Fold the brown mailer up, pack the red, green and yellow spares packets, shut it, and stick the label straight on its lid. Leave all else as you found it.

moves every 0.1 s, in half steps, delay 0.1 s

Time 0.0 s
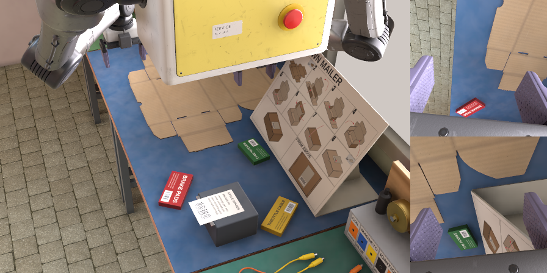C541 R537732584500600500594500535094e597665533 L443711577500600500594500535094e417659500

hold
Re493510488
Re480524468
Re468534456
Re462534453
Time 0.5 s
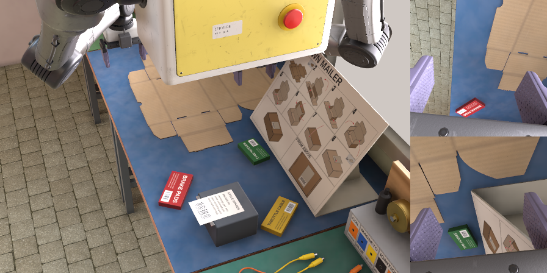C541 R537732584500600500594500535094e595667530 L443710577500600500594500535094e417659500

R500500500e458532454
Re454530455
Re449528458
Re445524460
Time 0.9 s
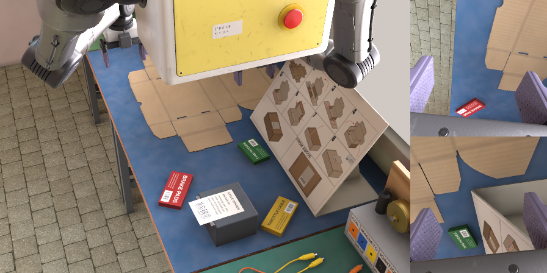C541 R537732584500600500594500535094e586674520 L443711577500600500594500535094e417659500

Re447520463
hold
Re487504493
hold
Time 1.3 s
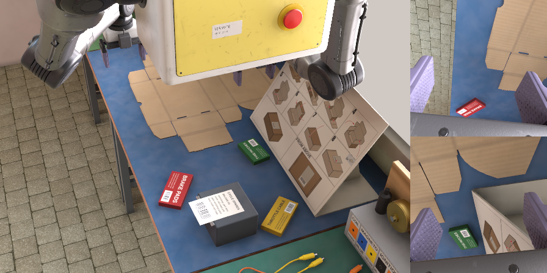C541 R537732584500600500594500535094e577678513 L443711577500600500594500535094e417659500

hold
hold
R466498476500496500460 L517514461500512500460
R436498447500490500460 L534528421500524500460
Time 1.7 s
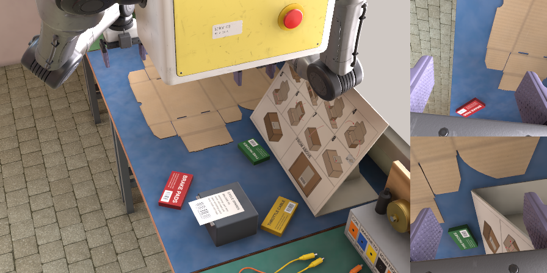C541 R536732584500600500594500535094e576678513 L444711577500600500594500534094e417659500

R448498415500488500460 L541538401500530500460
R486492405500490500460 L542536408500530500500
R512488402500490500460 L545534408500530500460
R516490406500490500460 L542534408500528500460
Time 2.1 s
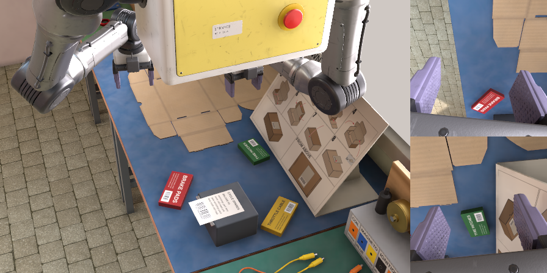C541 R528730566500600500590500543070e575680502 L453718556500600501599500512075e414665486

R511494441498494501460 L541534409497528499460
R505498481498498501460 L541534410497530499460e488510450
R499498503500500500460 L540532411500530500460e489508451
R498500501500500500462 L537530415500526500460
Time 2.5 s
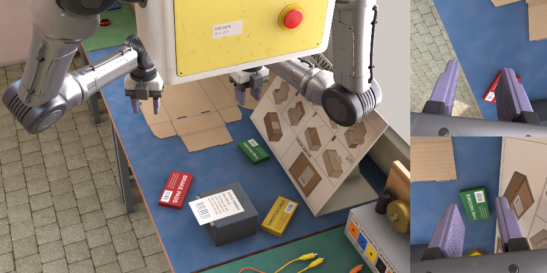C541 R530729555500600500589500546034e581680491 L462726536500600500599500490039e412669473

L526520444499516498465
hold
hold
hold
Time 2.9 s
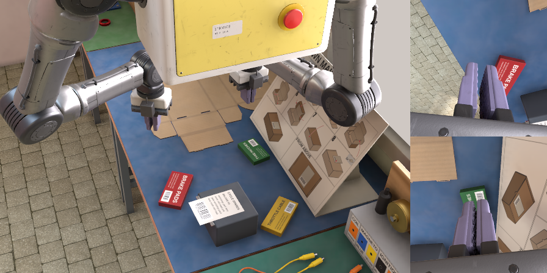C541 R530729555500600500589500546000e581680491 L466729526500600500598500480003e411670467

hold
Le518512483
Le538524465
Le550528458
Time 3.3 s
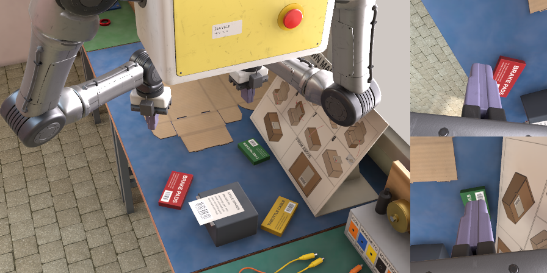C541 R530729555500600500589500546000e581680492 L466729527501600500598499480000e413671465

L500500500501500502500e553528459
Le556524462
Le559522462
Le547514474
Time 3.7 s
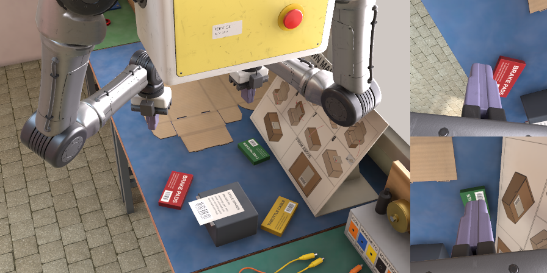C541 R530729555500600500589500546000e581680492 L466729527500600500598500480000e424677457

hold
hold
hold
hold
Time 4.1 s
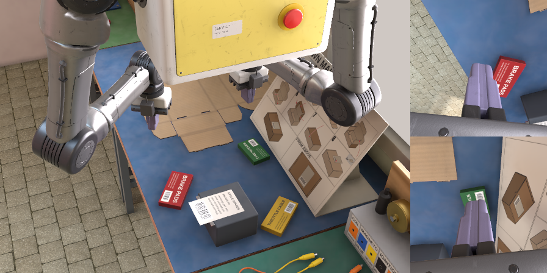C541 R530729555500600500589500546000e581680492 L466729527500600500598500480000e430679453

B501500500
B509500500
L500500500 B523500500
B539500500
B550500499
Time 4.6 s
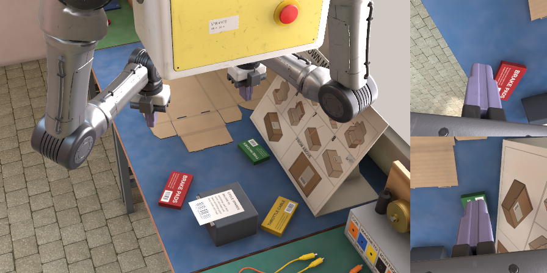C541 R528729561500600500589500546000e580680496 L464729532500600500598500480000e429679457

B556501499
B557501499
B553500500
B545500500
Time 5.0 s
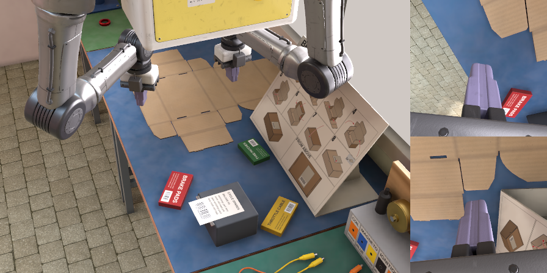C541 R519729584500600500589500546000e571680517 L455729556500600500598500480000e420679479

B533500500
B517500500
hold
hold
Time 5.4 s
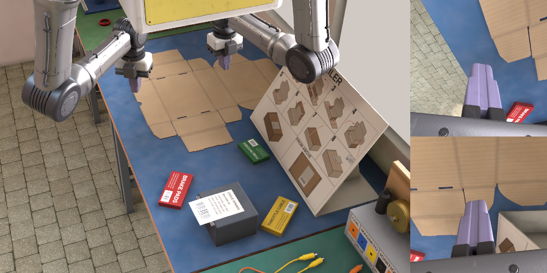C541 R515729596500600500589500546000e566680532 L451729568500600500598500480000e415679494

hold
hold
hold
hold
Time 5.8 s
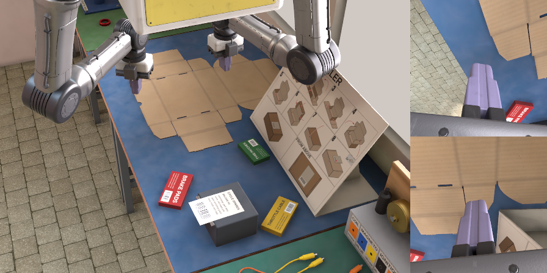C541 R515729595500600500589500546000e566680531 L451729566500600500598500480000e415679493

R500502500 L500502500
R500510500e500510500 L500510500e500510500
R500524500e500526500 L500524500e500526500
R500536500e500538500 L500536500e500538500
R500534500e500536500 L500534500e500536500
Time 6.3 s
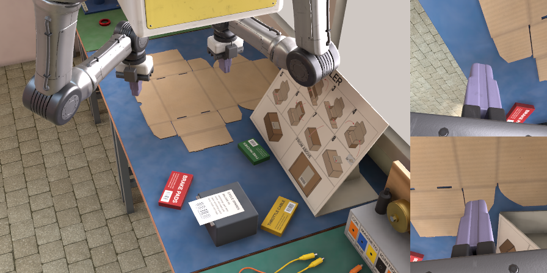C541 R515732595500600500589500546000e566682531 L451732566500600500598500480000e415681493

R500522500e500524500 L500522500e500524500
hold
hold
hold
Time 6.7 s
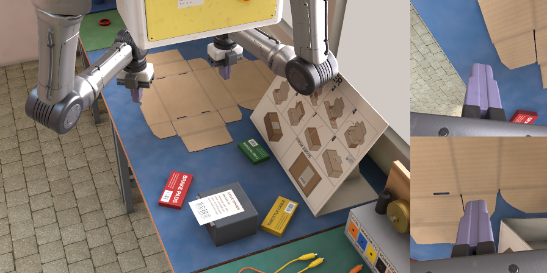C541 R515737595500600500589500546000e566688531 L451737566500600500598500480000e415687493

hold
hold
R509526529500506500500 L520526507500498500500
R518552556500510500500 L543550515500494500500
R524558571500512500500 L553558521500494500500
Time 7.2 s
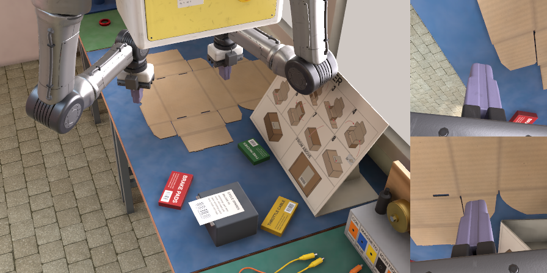C541 R516741599500600500590500543000e565688535 L454741567500600500598500481000e419687495

R522560568500512500500 L547558519500494500500
R515568551500510500500 L546558516500494500500
R513570536502508499500 L546552516500494500500
R508546518 L528532509
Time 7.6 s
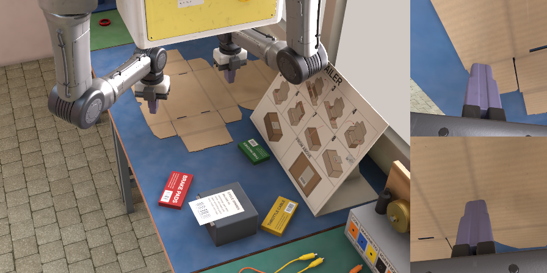C541 R520753611500600499593500537000e561688543 L463752571500600500599500485000e428688500

hold
L497500499
hold
hold
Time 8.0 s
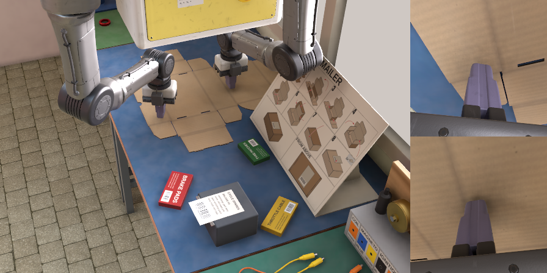C541 R521759613500600500594500535000e559688546 L467756572500600500599500487000e431688502

hold
R500504500
R500508500
R500510500
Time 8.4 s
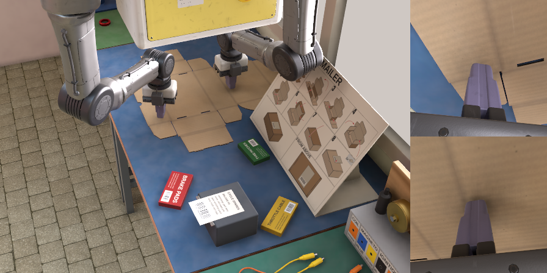C541 R521759613500600500594500535000e559688546 L467756572500600500599500487000e431688502

R500510500
R500512500
R500512500
R500500500
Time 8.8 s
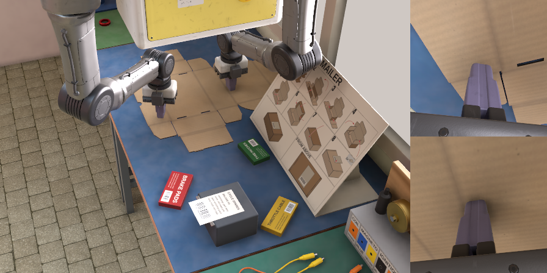C541 R521761613500600500594500535000e559688546 L467756572500600500599500487000e431688502

hold
hold
hold
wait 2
R499504498 L500510500
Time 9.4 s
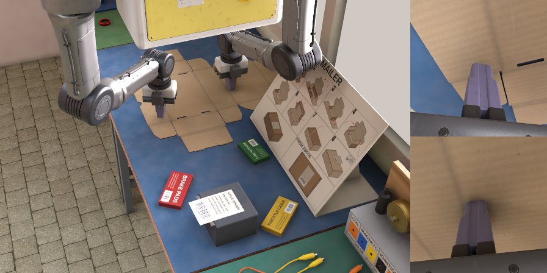C541 R521761613500600500594500535000e559688546 L467756572500600500599500487000e431688502

R499508498498500501500 L500520500500498500500
L500520500
L497518499
L497516499
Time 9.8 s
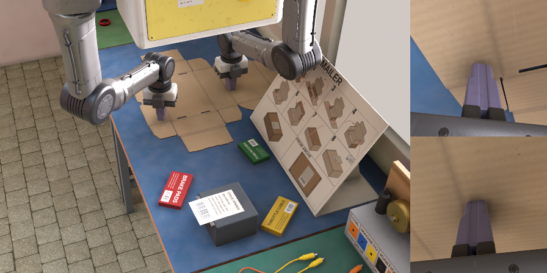C541 R521761613500600500594500535000e559688546 L467759572500600500599500488000e432688503

R497508499 L499514498
R487508505500496500500 L498508492500496500500
R475508512500490500500 L494508485500490500500
R456510520500482500500 L493510474500482500500
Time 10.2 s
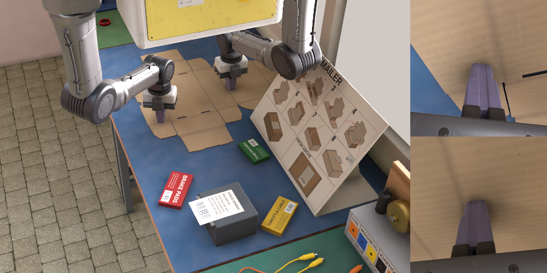C541 R521761614500600500593500536000e558687547 L467761572500600500599500489000e432688503

R444510522500478500500 L490510466500478500500
R438510524498474501500 L493510463498474501500
R439510523498472501500 L498510467498472501500
R442510523500472500500 L504510470498472501500
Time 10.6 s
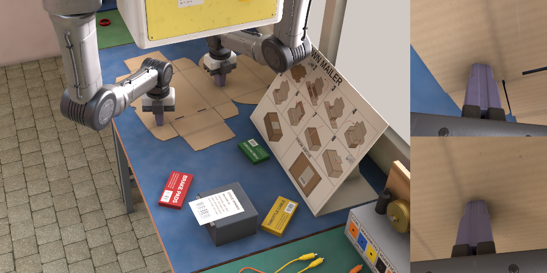C541 R511761619500600500586500550000e552686555 L466761568500600500600500505000e433689497

R441510522500472500500 L508510470500472500500
R442510519498472501500 L514510472500472500500
R441510517498472501500 L515510473497472499500
R444510515500470500500 L520510475497470499500
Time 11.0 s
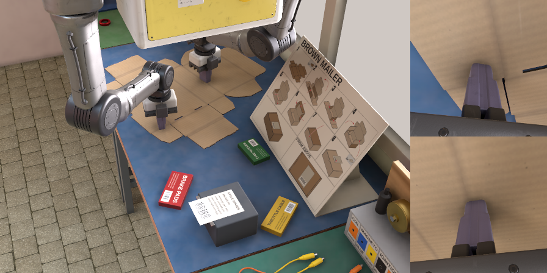C541 R497761626500600500572500569000e540682566 L468761564500600500596500528000e439689491

R442510514500470500500 L521510479500470500500
R441508513498470501500 L522510483500470500500
R442510512500470500500 L526510485500470500500
R455510509500476500500 L525510488500476500500
